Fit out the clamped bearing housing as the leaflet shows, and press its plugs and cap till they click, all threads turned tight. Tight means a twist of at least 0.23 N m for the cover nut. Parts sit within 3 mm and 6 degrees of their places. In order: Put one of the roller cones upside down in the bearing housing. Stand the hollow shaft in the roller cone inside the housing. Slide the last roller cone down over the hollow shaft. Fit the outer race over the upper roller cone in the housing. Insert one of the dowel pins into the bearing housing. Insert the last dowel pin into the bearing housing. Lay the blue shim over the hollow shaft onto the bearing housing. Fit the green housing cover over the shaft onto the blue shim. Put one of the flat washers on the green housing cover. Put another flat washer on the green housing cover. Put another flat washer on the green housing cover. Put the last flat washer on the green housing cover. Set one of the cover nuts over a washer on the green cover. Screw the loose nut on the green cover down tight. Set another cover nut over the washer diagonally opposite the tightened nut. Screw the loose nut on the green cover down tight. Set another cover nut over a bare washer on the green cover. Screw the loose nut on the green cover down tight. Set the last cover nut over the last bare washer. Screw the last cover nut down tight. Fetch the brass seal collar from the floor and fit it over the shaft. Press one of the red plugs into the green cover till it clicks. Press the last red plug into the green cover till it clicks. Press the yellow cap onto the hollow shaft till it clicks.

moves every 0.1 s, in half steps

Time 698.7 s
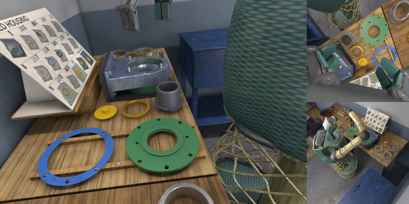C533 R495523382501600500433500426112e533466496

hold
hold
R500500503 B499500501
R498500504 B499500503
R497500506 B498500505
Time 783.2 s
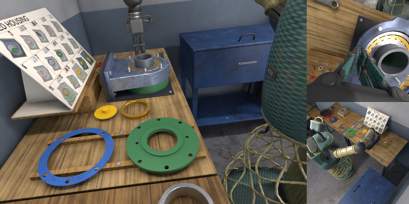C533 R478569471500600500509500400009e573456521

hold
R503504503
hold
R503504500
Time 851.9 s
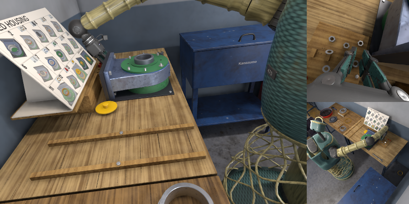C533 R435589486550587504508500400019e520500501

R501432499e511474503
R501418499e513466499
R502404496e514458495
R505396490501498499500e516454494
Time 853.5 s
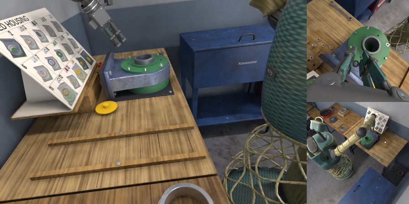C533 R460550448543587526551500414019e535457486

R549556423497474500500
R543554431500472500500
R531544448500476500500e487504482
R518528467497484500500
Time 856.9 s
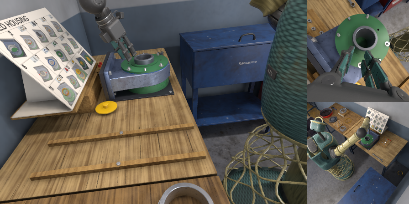C533 R468559437531591529568500427030e537457487

R461472593468522545500e594508629
R454482610468524551500e603524639
R451494618471524554500e603540633
R448508618474522554500e598550622
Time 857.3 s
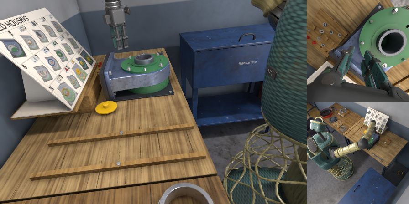C533 R457556463494600502551504414030e558461515

R448518615477520551500e590558607
R448530615479520551500e582566596
R448542615482522554500e578572585
R453556608485524557500e569570572
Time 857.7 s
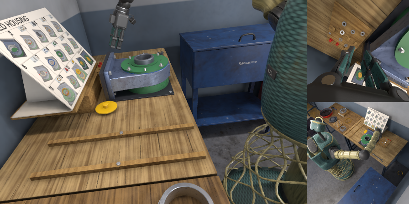C533 R446563487457590491534507406030e575475536

R458568599488522558500e554566559
R469568572491518546500e531542534
R478562547494514535500e513540523
R484558533497510530500e511570533
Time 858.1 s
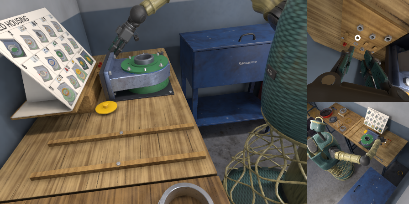C533 R439577502430571493519509402030e582486545

R489554526498506518500e508574533
R493548522498502510500e501552518
R495528510
hold
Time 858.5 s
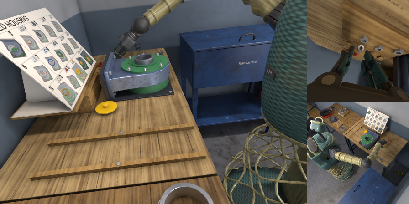C533 R438586506426566493517509402030e583497549

hold
hold
R494504500493504495496
R490508501486508494500
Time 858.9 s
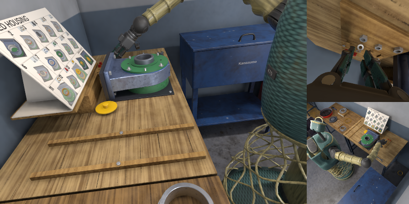C533 R438586506426567493516507402028e582496549

R483508496483510494500
R480512496485510492500
R479516498490506495500
R480520496496502498500
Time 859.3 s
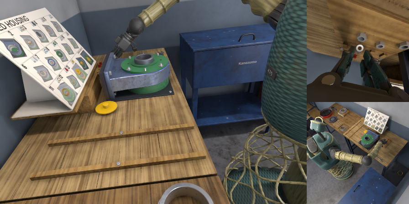C533 R433589505429570490510496401026e576495546

hold
R497502497500500500488
hold
hold
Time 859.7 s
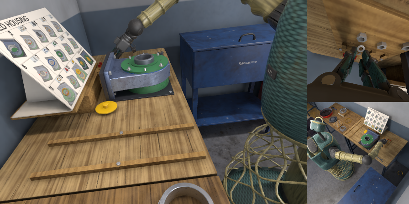C533 R432590505429570490510496401018e575495545

hold
hold
hold
R503484497
R510466493501500499500
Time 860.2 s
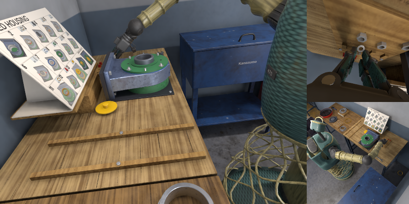C533 R432589505429570490510496401018e575495546

R528452483502508490500
R547442471501516483500
R563442462501522475500e523446487
R574446456501526469500e516442479
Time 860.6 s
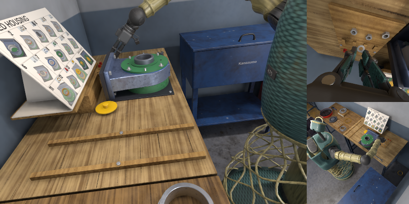C533 R441578500436577497499496400018e580486544

R578450452500526467500e514438477
R581454450499526469500e512440475
R584458450497526470500e512444475
R586464449494526470500e512452475
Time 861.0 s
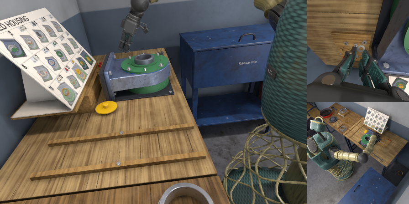C533 R459568490455589507479497402018e584474540

R587468447493526469500e511456476
R589474446493526469500e511462479
R589480446490526468500e508468482
R589488446487528468500e505474485
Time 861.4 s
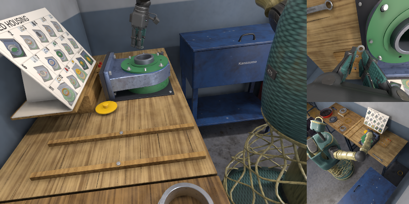C533 R478562479477597508461498408018e587466535

R580498451486530467500e499484490
R567508458486528470500
R550518468488520478500
R535520479493510487500
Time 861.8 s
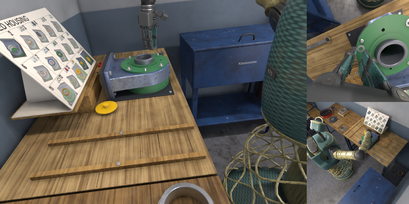C533 R492563470497600502444500417018e587463534

R519514488
R504506496499502499500
hold
hold
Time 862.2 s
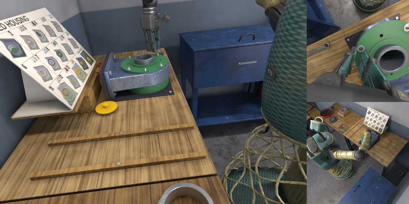C533 R495565469500600500442500418018e586464534

R500508500
R499516501
R499520501e491512505
R500518500
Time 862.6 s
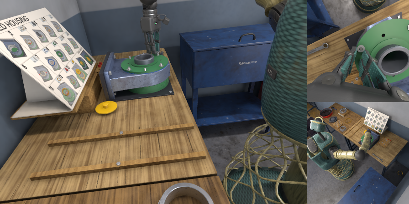C533 R495568469500600500442500419018e585465534

R500512500
R501504499500500500510
R501500499500500500508
hold
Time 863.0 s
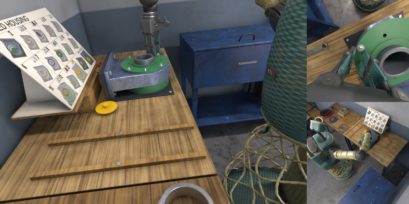C533 R495570469500600500442500419026e585466535

hold
hold
hold
hold
R497484500
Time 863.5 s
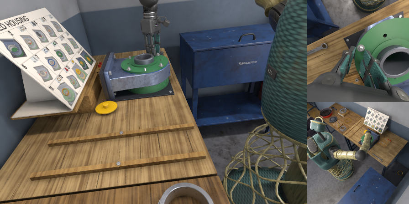C533 R495570469500600500442500419026e585466535

R493468501500498500503
R476464509501496501500
R454470521501492501500e486500494
R426486532501484501500e466510493
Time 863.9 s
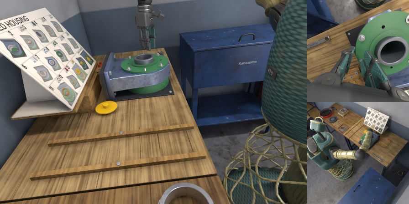C533 R487563472499600500446500416029e584464533

R406502543503478503500e450516489
R396516546504476504500e440522487
R392526545504476507500e435526486
R395534545503478506500e435530486
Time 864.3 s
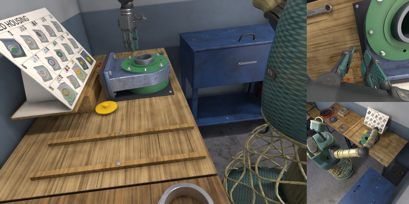C533 R465567483496600502462500408029e572469531

R395538545503480506500e433536486
R395542545503480506500e430540483
R396544546501480507500e433542483
R396544546502480509500e434546482
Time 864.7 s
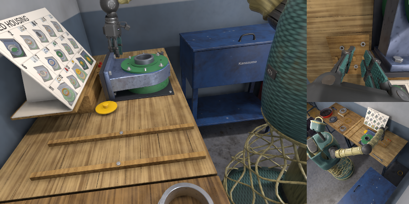C533 R445575491493600501474500403029e556477527

R398546545502478509500e434554482
R402546541501476507500e437554479
R411542539501478507500e443552479
R432528530503484506500e458542484
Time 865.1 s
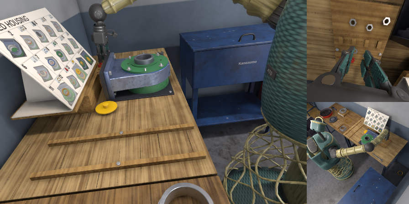C533 R424584501489599500490499400029e542489522

R455516519503490506500
R480506508
R494502500
hold
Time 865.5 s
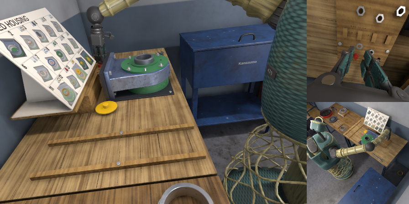C533 R418587503487599501495500400029e538493520

hold
hold
hold
R497514500500500500496
R496528501
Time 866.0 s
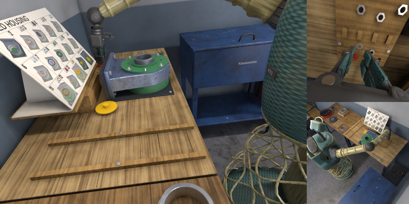C533 R417589503487599501495500400025e538493520

R496530501
R499520501
R501516499
R501514499500500500497
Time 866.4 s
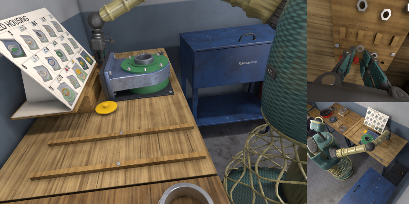C533 R417593504487599500495500400023e537495520

hold
R501510501500500500497
hold
R501510501500500500497
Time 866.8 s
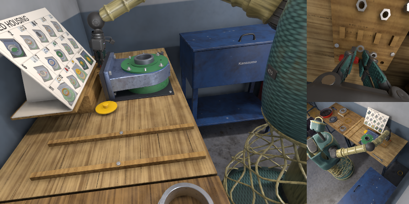C533 R417593504487599500495500400018e536496520

hold
hold
hold
R500488500
R503464497e513486505
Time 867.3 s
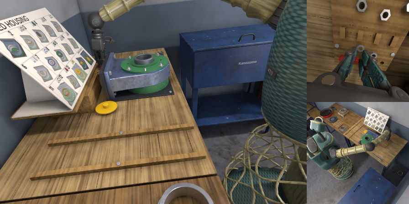C533 R417593504488599500495500400018e537495520

R512426489501498501500e524468508
R524402478501494501500e534452507
R533396465500490500500e539446507
R543406455500484500500e542450510
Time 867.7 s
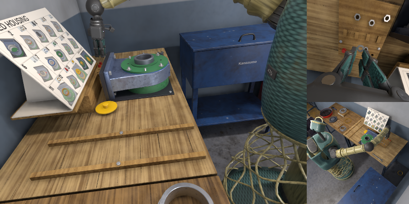C533 R422575500487599500499500400018e543486521

R553422446500480500500e546456515
R565438438500480497500e547464516
R572456428500478497500
R577474424499478499500
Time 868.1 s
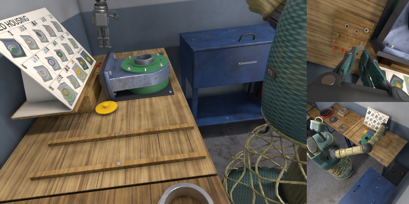C533 R435561487487599499514500401018e554477525

R581492420499478499500
R580504421499478499500e530490515
R577514421500474497500e525498515
R574522427500474497500e519502512
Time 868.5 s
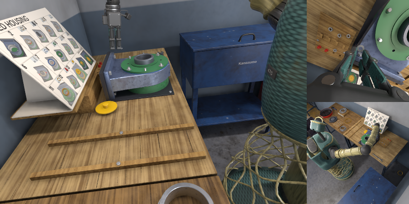C533 R452560470487599496531501405018e562474528

R559522440499480499500
R540516461499486499500
R519510480
R506504492
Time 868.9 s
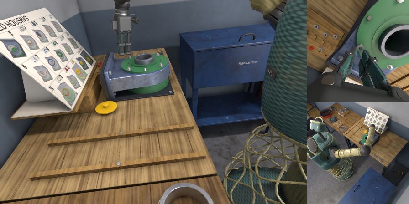C533 R461564461488599495541501409018e564474529

hold
R500500500499500499500
hold
hold
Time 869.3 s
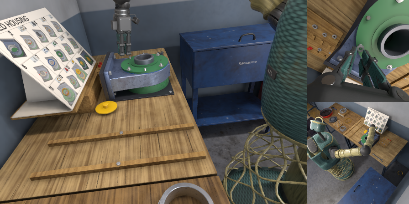C533 R461564461489599494541499409018e563474529

R499506499
R497512497
R499516499
R499516499
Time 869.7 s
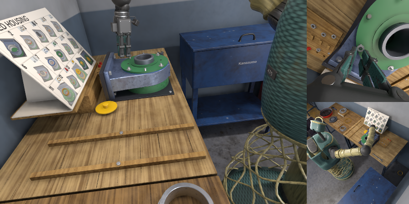C533 R461566460489599494541499409018e562475529

R500514500
R500512500
hold
R500508500500500500507
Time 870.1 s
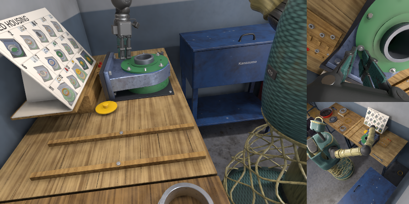C533 R461569461489599494541499409018e562475529

hold
hold
hold
hold
hold
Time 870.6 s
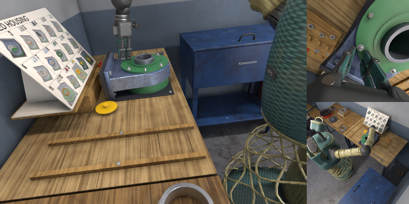C533 R461569461489599494541499409025e562475529

R500484500
R500468506500500500503e510496505
R496466528500506497500e514498509
R492478556503514494500e515502511
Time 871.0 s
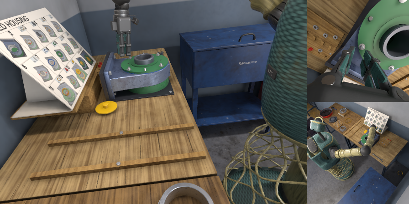C533 R460564463489599494540499408028e564475530

R488500584503520492500e512510513
R481524601505522490500e505520514
R472548602505522490500e487528509
R459566592503520492500
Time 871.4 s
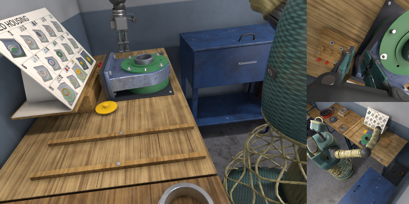C533 R456568483495600498525499403028e564479533

R446580571502518493500
R441580548503516494500
R449566528503510497500e446532479
R463544510e460528486
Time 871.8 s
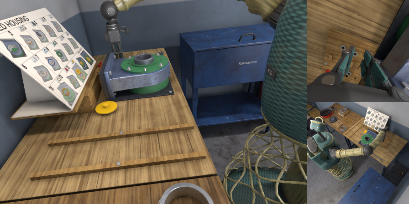C533 R445584496500600499514499401028e553486529

R483520502501500501500
hold
hold
hold
